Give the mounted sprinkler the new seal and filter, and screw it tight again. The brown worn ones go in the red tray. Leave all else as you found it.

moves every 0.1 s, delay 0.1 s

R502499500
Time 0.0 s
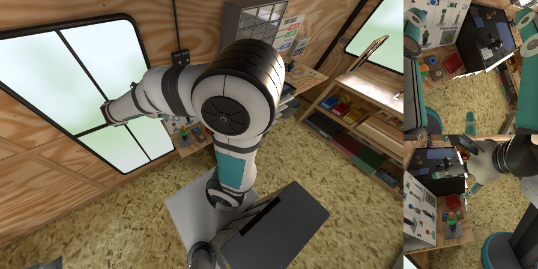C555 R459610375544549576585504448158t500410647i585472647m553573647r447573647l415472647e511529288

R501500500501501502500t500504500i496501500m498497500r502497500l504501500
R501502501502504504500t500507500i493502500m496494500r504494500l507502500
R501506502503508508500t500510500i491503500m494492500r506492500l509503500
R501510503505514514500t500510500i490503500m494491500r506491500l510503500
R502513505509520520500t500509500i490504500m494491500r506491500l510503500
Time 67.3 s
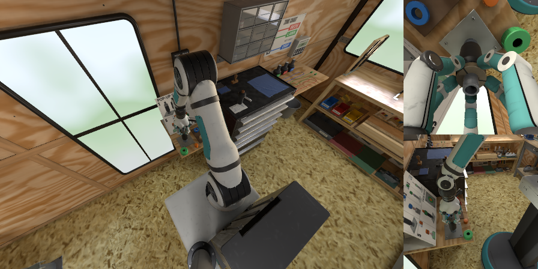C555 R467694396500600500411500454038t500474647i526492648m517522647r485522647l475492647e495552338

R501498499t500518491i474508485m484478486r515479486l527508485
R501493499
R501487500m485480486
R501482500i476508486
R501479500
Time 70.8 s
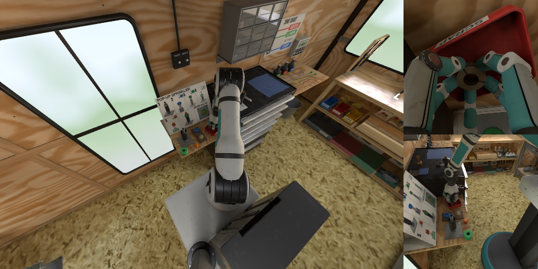C555 R526720428500600509419495558035t500475646i524493646m515521646r485520646l477492647e524575361

hold
R500499499
hold
hold
Ri476507487m484481487r517482486l526507485
R499499498
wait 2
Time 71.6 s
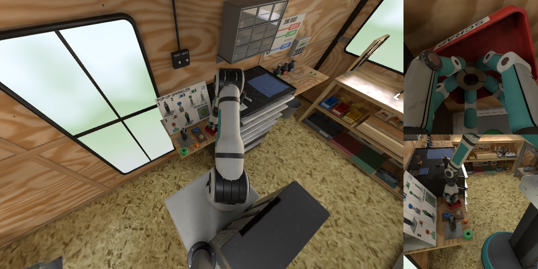C555 R525720428500600510419494558034t500475646i524492646m515521646r485520646l477492647e524576361

hold
Rt500508496i488504494m491490494r509490494l514504493
R500498499500501500500t500501500i499500500m500499500r500499500l501500500
Rt500499500i501500500m500501500r500501500l499500500
Rr500501500
Rt500499499i500500499m500500499r500500499l500500499
R500497499i500500499m500500499r500500499l500500499
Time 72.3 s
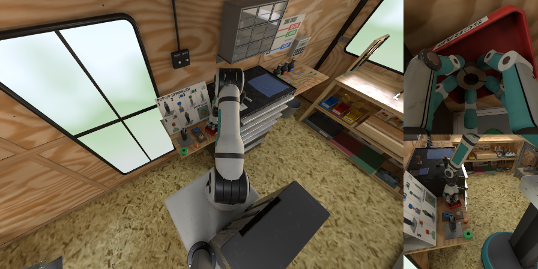C555 R525720428500600510419494559039t500473647i526492647m516523647r484522647l475492648e523576361

R500490499t500495499i505498499m503503499r498504499l496498499
R500482499t500492500i509497500m505507500r495508500l490496499
R499479499t500489500i512496500m507510500r493510500l487496499
R495479497500499500500t500490501i511496501m506509501r493509501l488496500
R484483495499497500500i507498500r496506500l493498500
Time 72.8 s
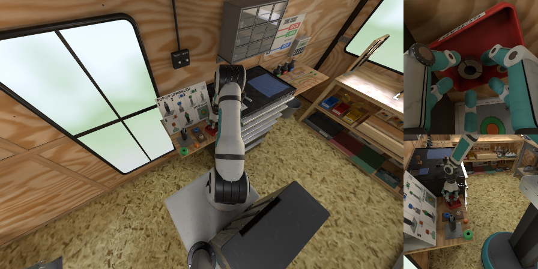C555 R525713428500600510419494558057t500463646i535489646m522530646r479529646l465489646e523572359

R472488492498495499500i503499500r498503500
R461494488497492499500
R455496487496489500500
R452498486496488500500
R453500486496489500500
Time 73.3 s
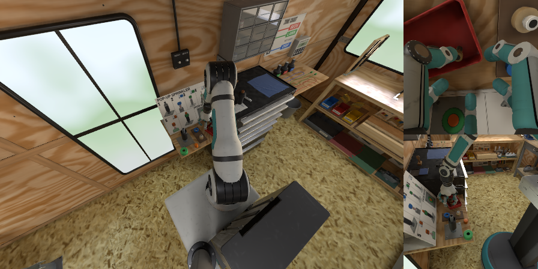C555 R506708423500600505411498546067t500459647i539487647m524533647r476534646l460487646e515567356

R458503488497491500500
R466506490497493500500
R480508494
R491509497499498501500
hold
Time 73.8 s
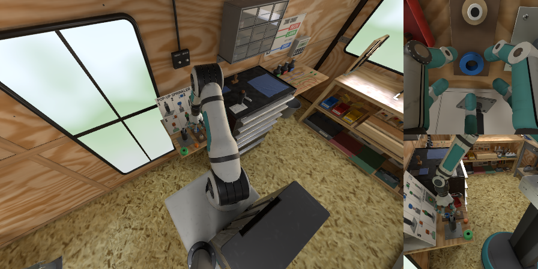C555 R488712418501600500406501535067t500459647i539487647m524534647r476534646l460487646e504569355

R500501499
hold
hold
R501505500t500504500i497501500m497496500r502498500l503501500
R501511501t500505500i495501500m497495500r503496500l504501500
R501514501t500505500m496495500
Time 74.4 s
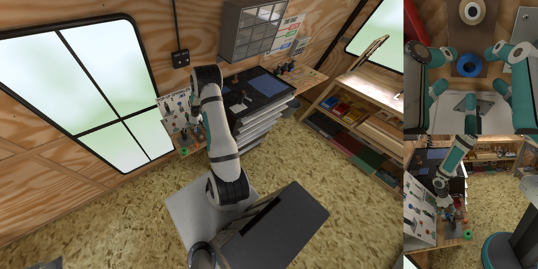C555 R488714418500600500406500534066t500460647i539487647m524533647r476533646l461487646e503571356

R501514500t500505500i495501500m496495499r503496500l504501500
R501511499t500505500i495502500m496495500r503496500l504501500
R500508499t500505500m497495500l504502500
R500503499t500505500i495502500m497496500r503496500l504502500
Rt500505500i495502500m497495500r503496500l504502500
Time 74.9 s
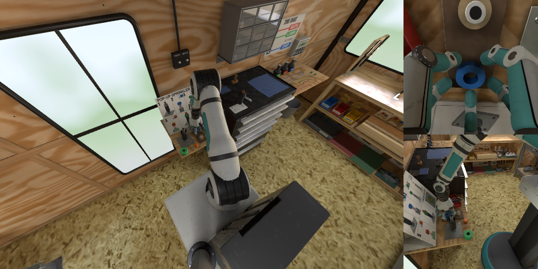C555 R488721418500600499406500534049t500468647i532490647m518526647r480528646l467489646e503576359

Rt500505500i495502500m497495500l504501500
Rt500505500i495502500m497496500r503496500l504501500
Rt500505500i495501500m496495500r503496500l504501500
Rt500500499i495501500m499499499r503496500l504501500
Rt500500499i495501500r500500499l504501500
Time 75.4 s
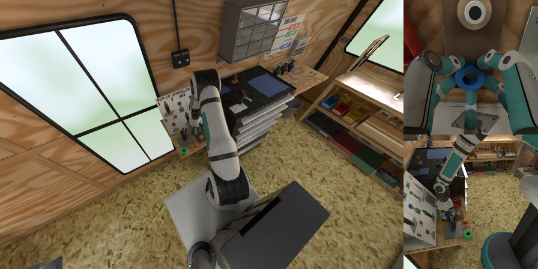C555 R488721418500600500406500534038t500474647i525492647m515521648r484523647l472491646e503576359

Ri500500499l502501500
Rt500509497i491503496m493490496r506492496l508503497
Rt500515494i482506491m487483491r512484492l516505492
R501496500t500520491i476508486m484478486r515479487l523507487
R501490500
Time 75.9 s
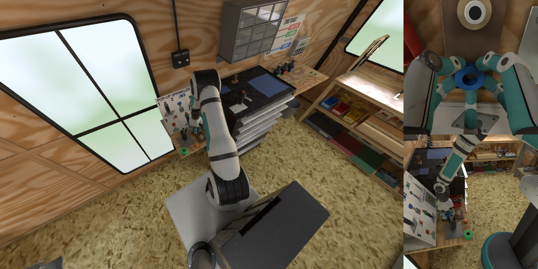C555 R488721418500600500406500534035t500475647i523493646m514520647r485521646l474491646e503576359

R500480499501497500500l522508488
R499470498500493500500t500518491i477506487m485478485
R498461496500488500500
R495454494500483500500
R491452489500480500500
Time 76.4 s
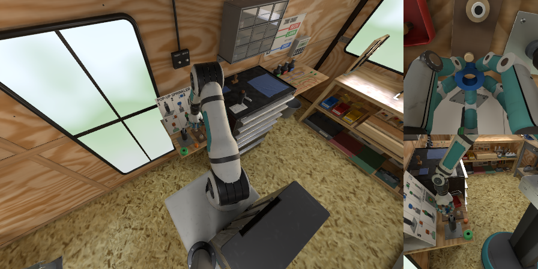C555 R487708418500600500403500524034t500475647i523493646m514520647r485521646l475491646e503567354

R486454483500478500500
R480461477499478500500
R473470471499478500500
R471478469500480500500
R472483469500483500500
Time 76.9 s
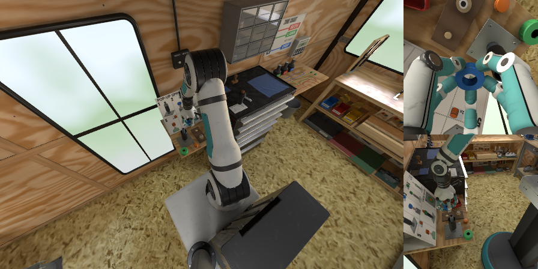C555 R478686408500600500401500483034t500475647i523493646m514520647r485521646l475491646e502551339

R478490474499488500500
R485498483499492500500i477505487m486478486l521509488
R492502491
hold
hold
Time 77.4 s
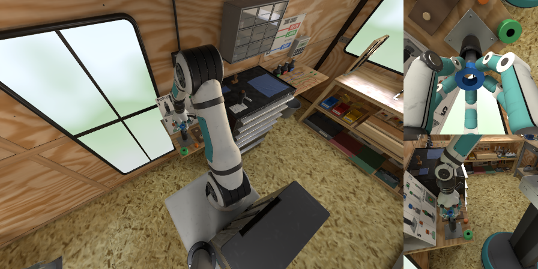C555 R467682396500600500407500463034t500475647i522493646m514519647r485522646l475492646e498547332

hold
hold
hold
R502500500500499500500
hold
hold
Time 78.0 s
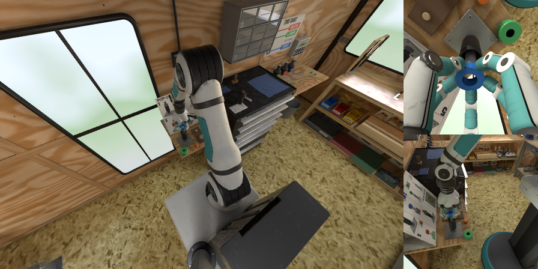C555 R467682396500600500407500462034t500475647i522493646m514519647r485522646l475492646e498547332

hold
R502502499
R502505498
R501506498
R501505499
R501507499
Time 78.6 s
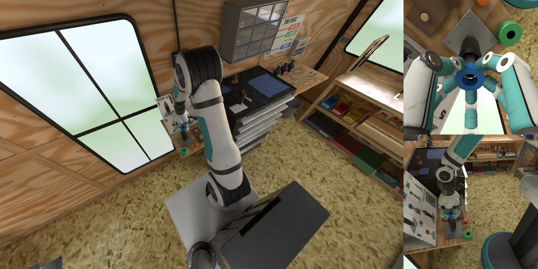C555 R467685396500600500407500462034t500475647i522493646m514519647r485522646l475492646e497548333

R501510499
R501512500
R501512500r513480488l522508487
R501512500
R501511499
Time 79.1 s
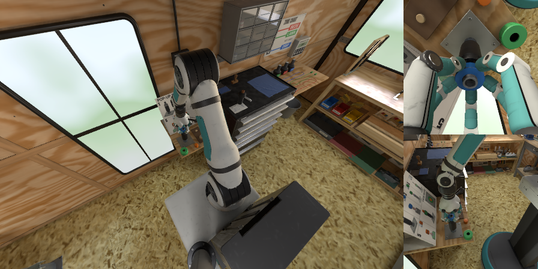C555 R467691396500600500407500462034t500475647i522493646m514519647r485522646l475492646e496551336

R501507499
R501504500
hold
hold
hold
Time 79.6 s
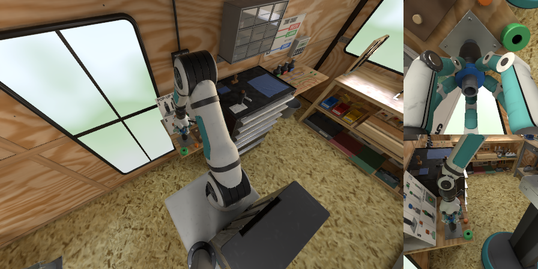C555 R467694396500600500407500462034t500475646i523493646m514519647r485522646l475492646e495552338

R501500499500501500500t500509496i488503494m492489494r507489495l512504495
Rt500499500i499500500m500499500r500499500l501500500
R501500500500501500500i501500500m500501500r500501500l499500500
Rr500501500
Rt500500499i500500499m500500499r500500499l499500499
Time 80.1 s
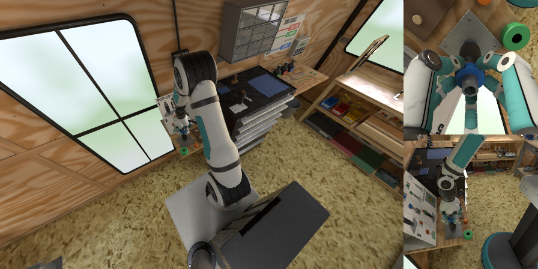C555 R467694396500600500407500464038t500473647i525492647m515521647r484523647l473491646e495552338

R502498499t500499500i500500499m500501500r499500500
R502490499t500495500i504498500m503504500r497503500l496499500
R501482499t500490500i510496500m507509499r494507500l491497500
R501477497500499500500t500489500i512496500m508511499r492510500l489496501
R501477491500497500500t500489500i512496500m508510500r492510500l488496501
R500482479500492500500t500490500i511496500m507509500r493510500l488496501
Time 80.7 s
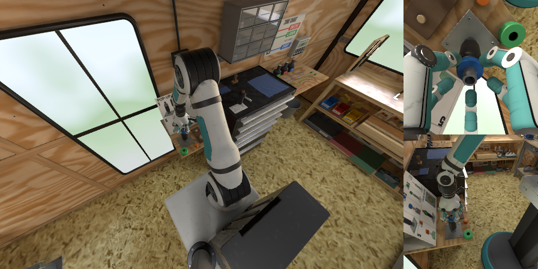C555 R467688395500600500407500463054t500465647i532490646m520528646r479529646l466489646e497549334

R500490467500488500500t500489500i511496500m506509500r493509500l488496500
R500502461500485500500i509497500
R500513461500482500500r498503500l496499500
R500528468500480500500l499500500
R501541476499479501500i501500500l501500500
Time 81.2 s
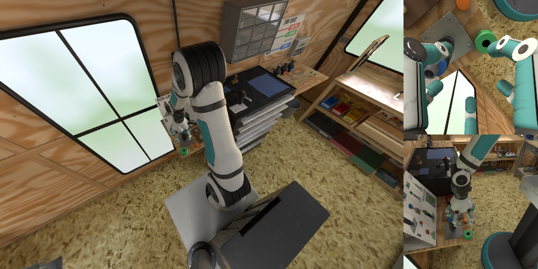C555 R467686379500600500419501442082t500451647i546485646m528539647r471540647l452484647e498542325

R501547485499480501500
R501546492500483500500
R501537496500488500500
R502526498500493501500
R502513499501497501500
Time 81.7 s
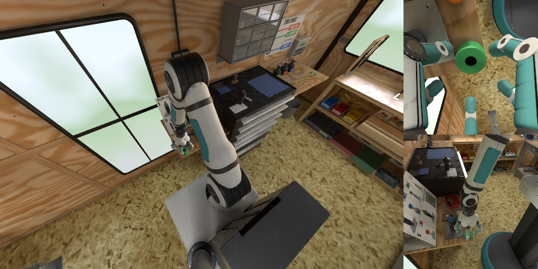C555 R467709371501600499442500418083t500451647i547485646m529540647r471540647l452484647e489554335

hold
hold
hold
R500506500t500502500i499500500m499499500r501499500l502501500
R500514500t500505500i496501500m497496500r503496500l505502500
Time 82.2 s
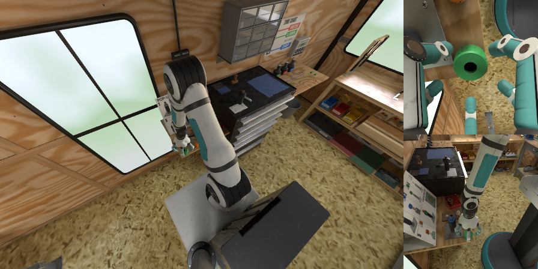C555 R467713371500600500445500417083t500451647i547485646m529540647r471540647l452484647e488556338

R501517500t500505500
R501516500t500505500i496501500m497496500r503496500l505502500
R501513500500500500500t500505500i496502500m497496500r503496500l505501500
R501509499t500505500i496502500m497496500r503496500l505501500
R501504499t500505500i496502500m497496500r503496500l505501500
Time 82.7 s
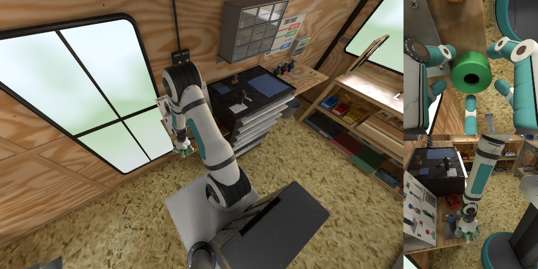C555 R467721371500600500445500417073t500456647i543486646m526536647r474536647l457486647e485562342

Rt500505500i496501500m497496500r503496500l505502500
Rt500505500i496501500m497496500r503496500l505502500
Rt500505500i496501500m497496500r503496500l505502500
Rt500505500i496501500m497496500r503496500l505502500
Rt500505500i496501500m497496500r503496500l505502500
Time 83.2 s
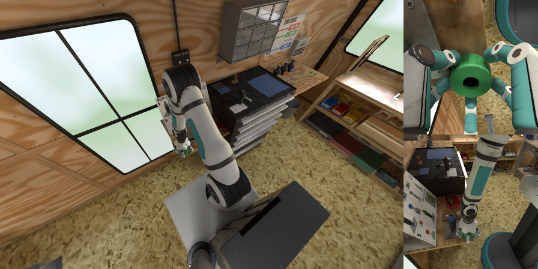C555 R467722371500600500445500417057t500465647i537488646m521530647r478530647l465489647e484563343

Rt500501500i496501500m500499500r503496500l505502500
Ri496501501r500499500l500500499
R501499499i496501500l500500499
R501493500t500506498i495502498m495494498r504494498l508502497
R501484500500498500500t500516494i482506492m487483492r513482491l522507491
